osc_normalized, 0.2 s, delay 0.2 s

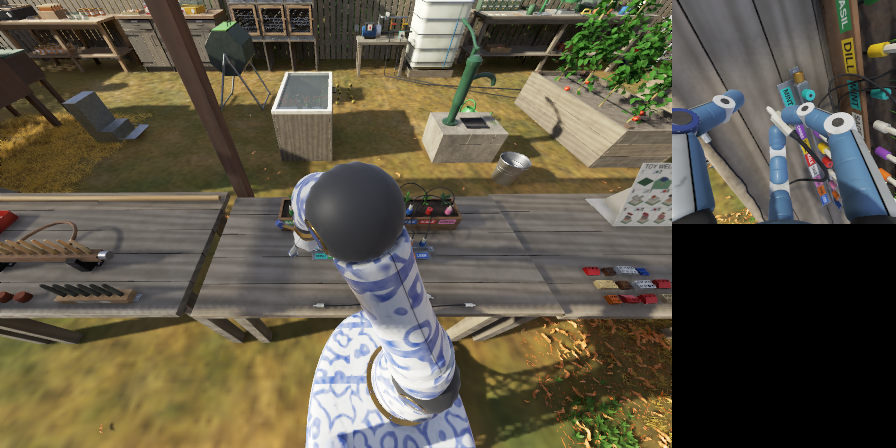R 447 243 182, 34 11 -93, 64 -76 14, 35, tips 0 -52 146, 11 -1 143, -12 -2 143. Base. Head 0 51. Camera 16 151 825, 63 0 -78, 0 -100 0

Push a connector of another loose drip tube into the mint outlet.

[0.167, -0.047, -0.109, -0.340, -0.206, 0.145, 0.72, 0.000, 0.000, 0.000, 0.000, 0.000, 0.000, 0.000, 0.000, 0.000, 0.000, 0.000, 0.000, 0.000, 0.000]
